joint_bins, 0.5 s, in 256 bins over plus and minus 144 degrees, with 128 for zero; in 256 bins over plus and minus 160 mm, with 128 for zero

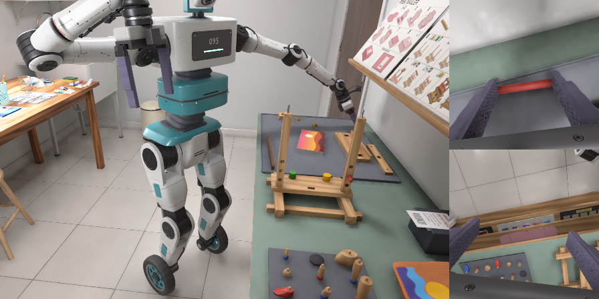R joints 150 88 -112 121 -70 114 -157, 313 -394 1149, 14 3 -99, -26 97 0, 128. L joints 58 66 -107 28 -29 26 -36, 469 788 780, 50 28 -82, 48 -88 0, 79. Torso joints 397. Base. Camera 961 -850 1379, -59 68 -44, 74 67 3

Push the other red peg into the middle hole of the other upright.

128 128 128 128 128 128 128 255 141 139 124 144 116 130 130 137 128 128 128 128
